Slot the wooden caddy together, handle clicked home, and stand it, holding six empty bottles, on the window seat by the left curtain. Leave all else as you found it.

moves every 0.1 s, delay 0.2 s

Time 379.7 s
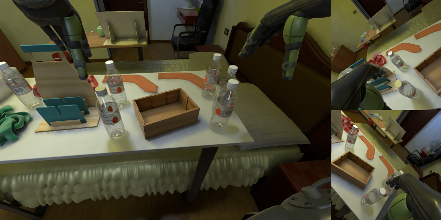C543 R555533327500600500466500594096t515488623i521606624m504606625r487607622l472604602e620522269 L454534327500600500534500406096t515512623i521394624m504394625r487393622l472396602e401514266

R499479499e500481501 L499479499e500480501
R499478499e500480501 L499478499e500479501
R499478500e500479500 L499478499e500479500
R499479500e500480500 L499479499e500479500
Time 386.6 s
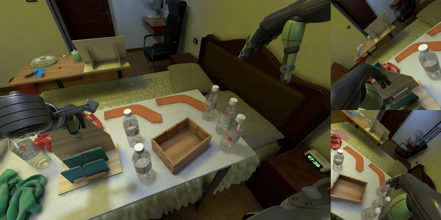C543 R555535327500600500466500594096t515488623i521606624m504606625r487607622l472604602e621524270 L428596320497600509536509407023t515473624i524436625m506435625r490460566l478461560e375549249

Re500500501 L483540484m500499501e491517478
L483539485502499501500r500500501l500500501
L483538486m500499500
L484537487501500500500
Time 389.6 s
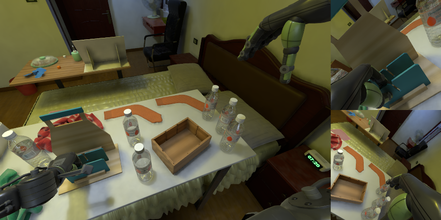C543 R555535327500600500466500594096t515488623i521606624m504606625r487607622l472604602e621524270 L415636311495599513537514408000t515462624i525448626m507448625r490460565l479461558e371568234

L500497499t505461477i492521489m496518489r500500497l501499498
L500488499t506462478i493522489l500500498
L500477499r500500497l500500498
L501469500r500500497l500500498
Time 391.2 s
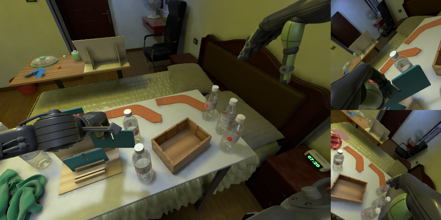C543 R555535327500600500466500594096t515488623i521606624m504606625r487607622l472604602e621524270 L455598329498599514498514401000t515461623i525449626m507448625r490458556l478458551e383550263

L546497519501517501500
L546501519501517500500e529500526
L545502519501517500500
L545504518501517500500
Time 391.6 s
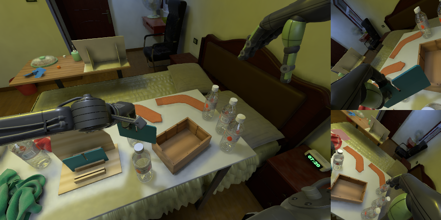C543 R555535327500600500466500594096t515488623i521606624m504606625r487607622l472604602e620524269 L476598338500599514472514405000t515461623i525449626m507448625r490458556l478458551e396549275

L545507518501517500500
L545509519501517501500
L545511519500517501500e538506519
L544513520500517500500t507461477i493522488r500499500e539506517
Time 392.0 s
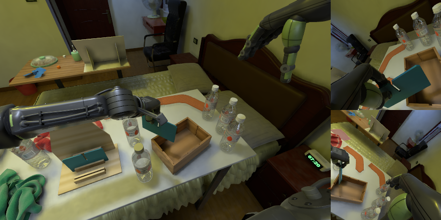C543 R555535327500600500466500594096t515488623i521606624m504606625r487607622l472604602e620523269 L496602346502599514448513415000t515461623i525449626m507448625r490458556l478458551e410552285

L543514520501517500500e542513515
L541515519501516501500e542523511
L538514517501515500500e544524509
L529513513501512500500
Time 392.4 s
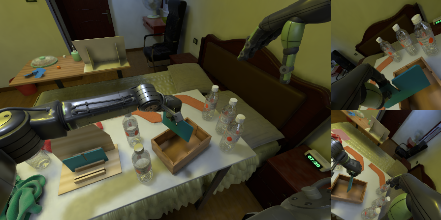C543 R555535327500600500466500594096t515488623i521606624m504606625r487607622l472604602e620524269 L513607354504599513431513429000t515461623i523449626m507448624r490457556l478458551e428557291

L519508509501508500500
L508505504501504500500
hold
hold
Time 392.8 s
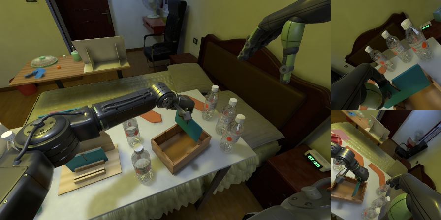C543 R555536327500600500466500594096t515488623i521606624m504606625r487607622l472604602e620524269 L523612359506599513422513439000t515461623i523449626m507448624r490457556l478458551e439563292

hold
L500499499
hold
L500499498500500499500
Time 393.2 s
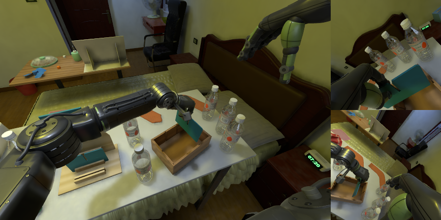C543 R555536327500600500466500594096t515488623i521606624m504606625r487607622l472604602e620524269 L523612359506599514422513439000t515461623i523449626m507448624r490457556l478458551e439563293

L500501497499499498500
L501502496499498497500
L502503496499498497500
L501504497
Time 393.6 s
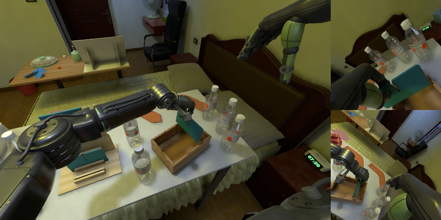C543 R555536327500600500466500594096t515488623i521606624m504606625r487607622l472604602e620524269 L524613358509599513423515437000t515461623i523449626m507448624r490457556l478458551e439564292

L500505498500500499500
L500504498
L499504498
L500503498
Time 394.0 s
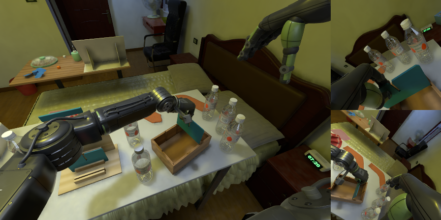C543 R555536327500600500466500594096t515488623i521606624m504606625r487607622l472604602e620524269 L524615358510599512424516437000t515460623i523449626m507448625r490457556l478458551e439566292

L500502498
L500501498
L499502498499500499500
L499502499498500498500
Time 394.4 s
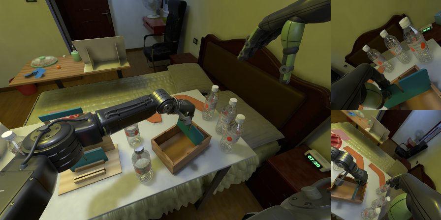C543 R555536327500600500466500594096t515488623i521606624m504606625r487607622l472604602e620524269 L524617358510599512424516437000t515460623i523449626m507448625r490457556l478458551e439567292

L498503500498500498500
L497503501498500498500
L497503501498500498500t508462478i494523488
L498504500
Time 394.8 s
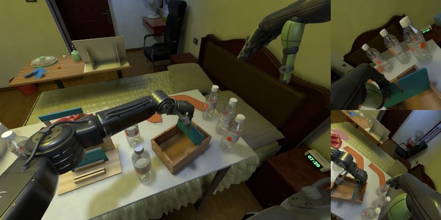C543 R555536327500600500466500594096t515488623i521606624m504606625r487607622l472604602e620524269 L524618358513599509424516437000t515460623i523449626m507448625r490457556l478458551e439569292

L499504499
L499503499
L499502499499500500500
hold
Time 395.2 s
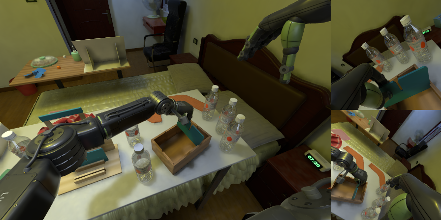C543 R555535327500600500466500594096t515488623i521606624m504606625r487607622l472604602e620524270 L524619359514599508424516437000t517461624i523449626m506448625r490457556l478458551e439570292

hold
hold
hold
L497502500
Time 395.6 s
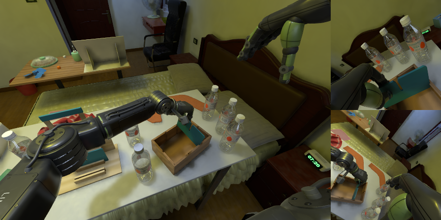C543 R555536327500600500466500594096t515488623i521606624m504606625r487607622l472604602e620524270 L524619359514599508424516437000t517461624i523449626m506448624r490457556l478458551e440570292

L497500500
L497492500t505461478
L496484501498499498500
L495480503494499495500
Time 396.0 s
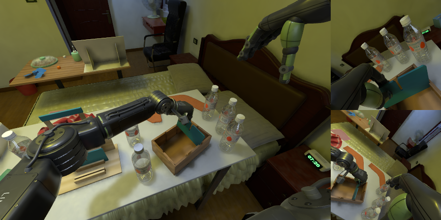C543 R555536327500600500466500594096t515488623i521606624m504606625r487607622l472604602e620524270 L524618359514599508424515437000t517461624i524449626m506448624r490457556l478458551e439570292

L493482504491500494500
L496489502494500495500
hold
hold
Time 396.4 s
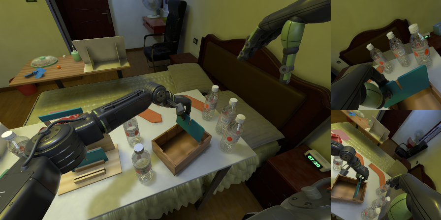C543 R555536327500600500466500594096t515488623i521606624m504606625r487607622l472604602e620524269 L522612360521598498426515435000t517461624i524449626m506448625r490457556l478458551e440569292

hold
L499498498t504462478m498517490
L499499498
L500501497500500501500
L501503496500501501500
L501503497
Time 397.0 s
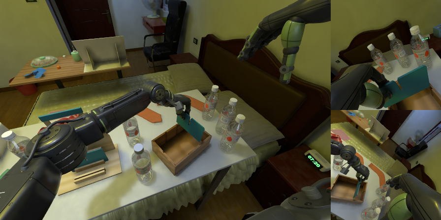C543 R555536327500600500466500594096t515488623i521606624m504606625r487607622l472604602e620524269 L522612360521598498426514435000t516461624i524449626m506448625r490457556l478458551e440569292

L500504498
L500504498
L500504498
L500503498
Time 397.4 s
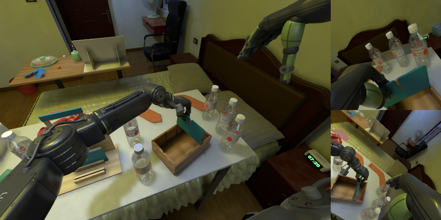C543 R555536327500600500466500594096t515488623i521606624m504606625r487607622l472604602e620524269 L523615360520598498425514435000t516461624i524449626m506448625r490457556l478458551e440570292

L500503497
L500502497
L499501498499500500500
L499502499498500499500
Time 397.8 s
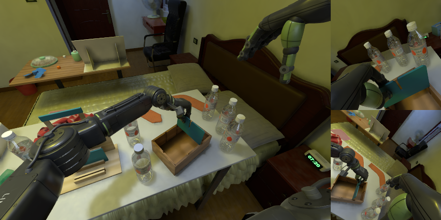C543 R555536327500600500466500594096t515488623i521606624m504606625r487607622l472604602e620524269 L523617359520598498425514435000t516461624i524449626m506448625r490457556l478458551e440571291

L498503500498500498500t503462478i494522488
L498503500498500498500
L498503500498500498500
L498504500498500498500
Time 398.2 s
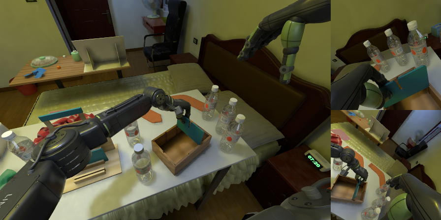C543 R555536327500600500466500594096t515488623i521606624m504606625r487607622l472604602e620524269 L522618360522597495426514435000t516461624i524449626m506448625r490457556l478458551e442573291

L498504500
L498503499
hold
hold
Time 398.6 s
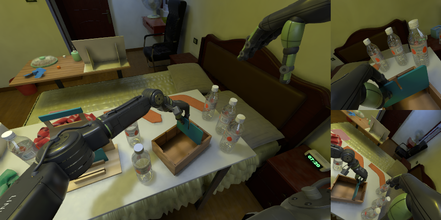C543 R555536327500600500466500594096t515488623i521606624m504606625r487607622l472604602e620524269 L522620360524597493426514434000t516461624i524449626m506448625r490457556l478458551e443574291

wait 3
L499498498
hold
hold
L499507498500500501500e504499500
L500515498
L500518499t502462478
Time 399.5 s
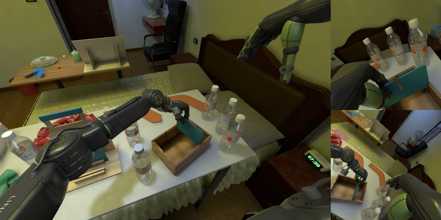C543 R555536327500600500466500594096t515488623i521606624m504606625r487607622l472604602e620524269 L522621360524597493426514434000t516461624i524449626m506448625r490457556l478458551e443574291

L500519499500501501500
L500518498
L499518498500500500500
L499517498
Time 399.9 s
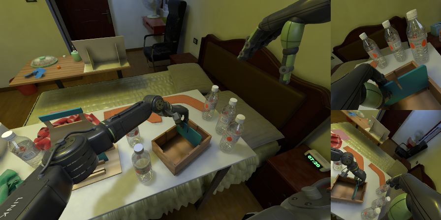C543 R555536327500600500466500594096t515488623i521606624m504606625r487607622l472604602e620524269 L522629360522597493425512435000t516461624i524449626m506448625r490457556l478458551e446578289

L499514498
L499507498
L499501498
hold
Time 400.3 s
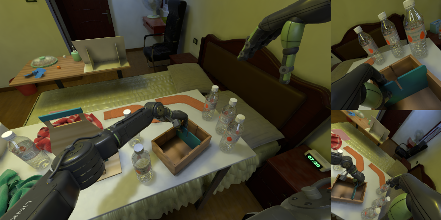C543 R555536327500600500466500594096t515488623i521606624m504606625r487607622l472604602e620524269 L522636360523597493426513434000t516461624i524449626m506448625r490457556l478458551e448581288

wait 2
Rr500499500
Ri501500500m501500500r500480501l501492504
Ri502500500m502500500r501448487l503463506
Ri502500500r502437457l507439486
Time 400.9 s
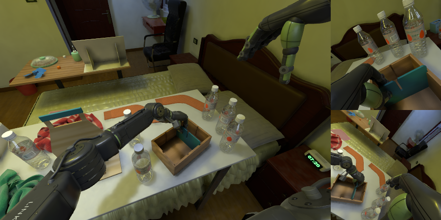C543 R555536327500600500466500594096t515488623i521606624m504606625r487602622l472603603e620524269 L522636360523597493425513435000t516461624i524449626m506448625r490457556l478458551e448581288

Rr502458447l506447460
Rr502486461l505473456
Rr501499487l501496474
Rr500500498l500500491
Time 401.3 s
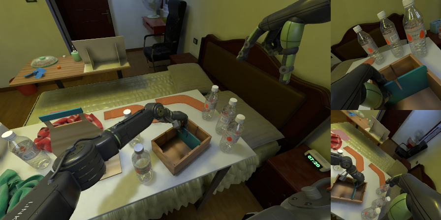C543 R555536327500600500466500594096t515488623i523606624m506606625r490540571l479538572e620524269 L522636361523597493425513435000t516461624i524449626m506448625r490457556l478458551e448581288

Rr500500498
R500499499r500501497l500500498 Lt501463479
R502500501500500501500r500500498l500500498
R506501504501500502500r500500498e504510499
R509503506501500503500l500500498e505514499
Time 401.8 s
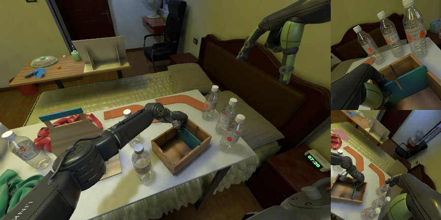C543 R555536327500600500466500594096t515488623i523606624m506606625r490540567l479539562e620525270 L522636361523597493425513435000t515461624i524449626m506448625r490457556l478458551e448581289

R511504508501500504500e506519502
R512507510501499505500e506523504
R511509513501498506500e506526505
R508511515501497505500e504528511
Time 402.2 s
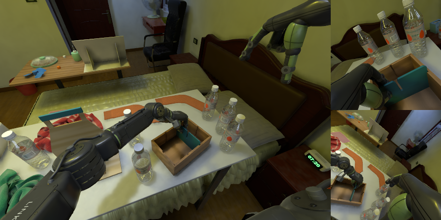C543 R559538331494600501466497594096t515488623i523606624m506606625r490540566l478539560e623532270 L522636361523597493425513435000t515461624i524449626m506448625r490457556l478458551e448581289

R504513517501495505500e502528514
R500514518502494504500e500527516
R495513519502493503500e497526521
R489513519502492502500e495521523
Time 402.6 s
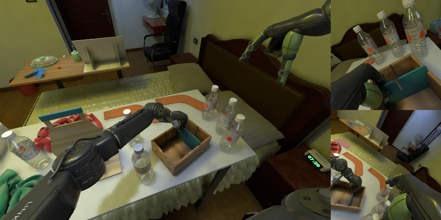C543 R562544338486599502461493592096t515488623i523606624m506606625r490540566l478539560e624544275 L522636360523597493425513435000t515461624i524449626m506448625r490457556l478458551e448581289

R484512519503491500500e492518523
R481510518504490499500e490512523 Le503499500
R479507517504490498500e490507522
R478504515504491497500e489503521 Le503498499
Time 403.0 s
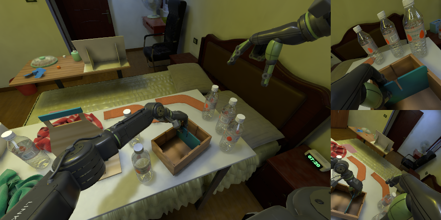C543 R557550347484599503450489586096t515488623i523606624m506606625r490540566l478539560e620552286 L522636360523597493425513435000t515461624i524449626m506448625r490457556l478458551e448581288

R478504512504492496500e489500519 Le502499500
R481502509504493496500e490499516 Le501500501
R484501507503494497500e491499513
R488499505503495497500e493499509
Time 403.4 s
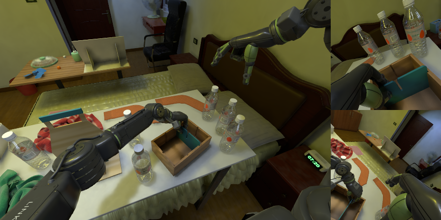C543 R547553354489599507437487576096t515488623i523606624m506606625r490540566l478539560e615553295 L522636360523597493425513435000t515461624i524449626m506448625r490457556l478458551e448581289

R492499503502497498500e496497505 Le503499499
R495499501
hold
hold
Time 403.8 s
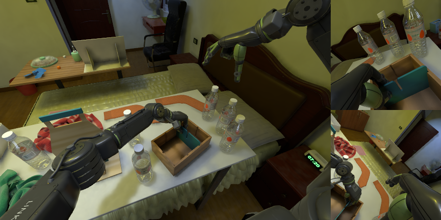C543 R544553357491599509433487573096t515488623i523606624m506606625r490540566l478539560e613553298 L522637360523597493425513435000t515461624i524449626m506448625r490457556l478458551e448581288

R500499498
hold
Rt500510501i500486501m500489500 Lt499478491i497512495m499510495
Rt500512501i500485501m500488500 Lt500498500i500501500m500501500
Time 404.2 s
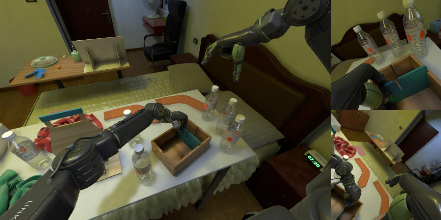C543 R544553357491599509433487573096t515488623i523606624m506606625r490540566l478539560e613553298 L522637360523597493425513435000t515461624i524449626m506448625r490457556l478458551e448581289

Rt500513501i501487500m500488500 Lt500502500i500498500m500498500
Rt500512500i501489500m500488500 Lt500503500i500495500m500496500
Rt500513500i500488500m500488500 L500495498t500508499i500490499m500491499r500501502l500501501
Rt500512500i500488500m500488500 L500484498t499512500i500485500m500488500l500502504
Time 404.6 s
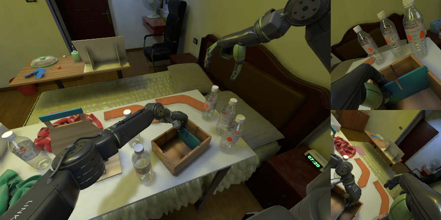C543 R544553356491599509433487573075t515501624i524590625m506593625r490540566l478539560e613553298 L522637360523597493425513435002t516463624i524447626m506446625r490457556l478458551e448581289

Rt500511500i500488500m500488500 L498474499t499508500i500490500r500502506l501502506
Rt500510500i500488500m501488500 L495470498t500503501m500495501r500501504l500501504
Rt500510500i500490500m501488500 L488468495t500499500l500500502
Rt500509500m500495500 L475465492i500501500r500500502l500500502
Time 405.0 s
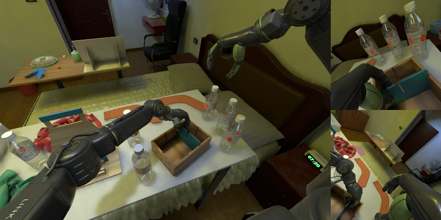C543 R544553356491599509433487573045t515515624i524574626m506578625r490540566l478539560e613553298 L522630360523597493425513435025t515473624i524434626m506434625r490459560l478460555e444577290

R493502497t500505500i500497500m500494500 L464465489500499500500
R482508494t500504500 L458467488501498500500r500500502e453480496
R470515490t500501500i500498500m500498500 L456469487501497501500r500500502l501500501
R461522487t501510498i499495499m500496498r500500499l501501498 L455471486501496502500r500500502l501500501
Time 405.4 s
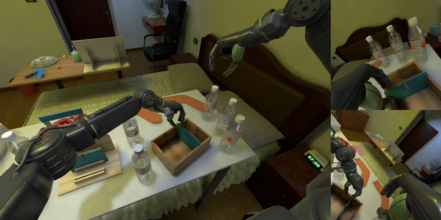C543 R542554356491599509433487573027t515525625i524566625m506568626r490540566l478539560e612553299 L510616357522597494426513434023t515472624i524434626m506434626r490459563l478460558e425569289

R456525486t500502500i500501500m500499500r500500501l501500500 L455472486501496502500r500500502
R455526485i500502500r500500501e484505518 L455474487501496502500l500501501
R454526485r500500501 L455475487501496502500
R454526484 L454475487501497502500
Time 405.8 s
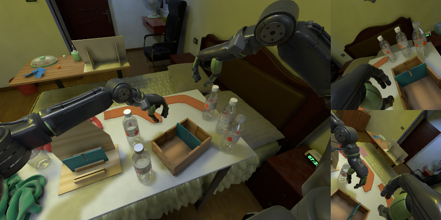C543 R525564351491599509433487573019t516530624i523564625m507565625r490540566l479539559e607556306 L490603352520598498430513430023t515472624i524435626m506434626r490459565l479460559e406561282

R454527484500501500500 L453475487501497502500e468487477
R455527484500503500500 L453476487501496501500e471486477
R455526485500504500500 L453476487501496502500
R454527485500505500500 L453476487501496502500
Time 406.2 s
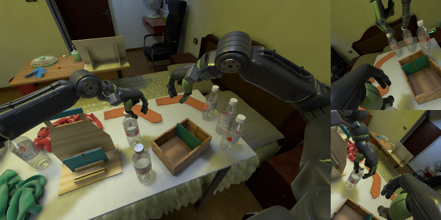C543 R505576345491599509434487574023t515528625i524566625m507566625r490540566l479539560e595560316 L470593347517599501434512426023t515472624i524435626m506434626r490459566l478461559e392556272

R454527485500506500500 L453477487501497502500
R455527486500506500500 L453477488501497502500
R455527487501506500500e449513514 L452477488502496502500e480491475
R455527487501506500500 L453478487502496502500e483491473
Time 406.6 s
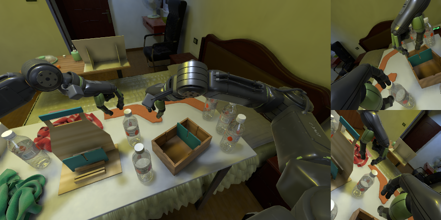C543 R485588339492599510440487579023t515528625i524566625m507566625r490540566l479539560e574567326 L450583342514599504438512423023t515472624i524435626m506434626r490459566l478461559e382552260

R454526487500506500500 L453477487501496502500e486493476
R454527487500506500500 L453478488501496502500e488494477
R455525489500506500500 L453478489502496502500e490493479
R455527489500506500500 L453479489501496502500e492494481
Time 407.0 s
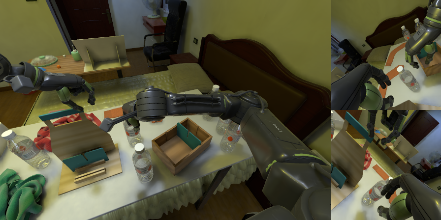C543 R465601334494599511447487584023t515528625i524566625m507566625r490540566l479539560e552573329 L429574338511599507442513419023t515472624i524435626m506434626r490459566l478461559e376549249

R454526490500506500500 L453478488501497502500
R454526490500506501500 L454479488501497502500
R455524490500506501500 L454480489501497502500
R455523491500505500500e453501482 L453480490
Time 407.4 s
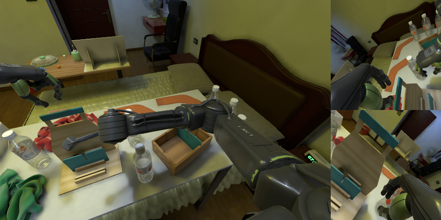C543 R445613330495599511455488588023t515528625i524566625m507566625r490540566l479539560e530580324 L408565333508599510446513417023t515472624i524435626m506434626r490459566l478461559e372547240

R461520493501505500500e459493484 L453481490
R471514495501504501500e469495486 L455482490
R482509497500502501500 L461485490
R494503499 L472488493
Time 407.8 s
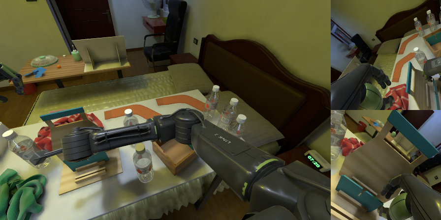C543 R427623326496599512462487592023t515528625i524566625m507566625r490540566l479539560e512579317 L386557329507599511448513416023t515472624i524435626m506434626r490459566l478461559e372544237

L484492496
L494496498
hold
hold
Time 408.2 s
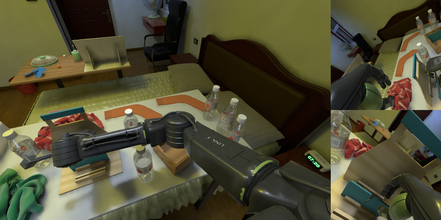C543 R424624326496599512463487592023t515528625i524566625m507566625r490540566l479539560e511580316 L375553327507599511448513416023t515472624i524435626m506434626r490459566l478461559e373543238

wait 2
R501498499 L503498499
L504498500
R502498499 L504498500
R502498499
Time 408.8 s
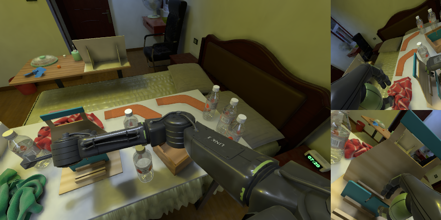C543 R423624326496599512463487592023t515528625i524566625m507566625r490540566l479539560e511579315 L375552327507599511448513416023t515472624i524435626m506434626r490459566l478461559e373543238

L502499499
hold
R501499500t500506500i500495500m500495500
R498500503
R496503505t500506500i500495500m500494500
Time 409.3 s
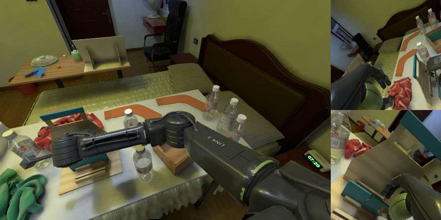C543 R423624326496599512463487592021t515529625i524565625m507565626r490540566l479539560e511579316 L375552327507599511448513416023t515472624i524435626m506434626r490459566l478461559e373543238

R497509503500501501500t500505500i500495500m500494500
R500517501t500505500i500495500m500494500
R501523500t500505500i500495500m500494500
R501524499t500505500i500494500m500494500
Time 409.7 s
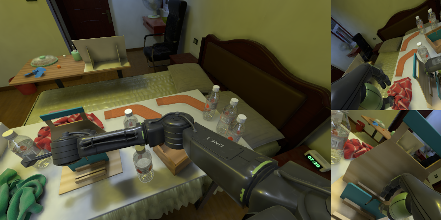C543 R422627327495599512464487592008t515535625i524559626m507558626r490540566l479539560e510581314 L375553327507599511448513416023t515472624i524435626m506434626r490459566l478461559e373543238

R502515499i500494500m500499500
R502505499t500503499i500498500m500497499
Rt502519493i498493497m499491495r500500498l500501498
Rt504533483i496486492m498483490r500500497l500500497
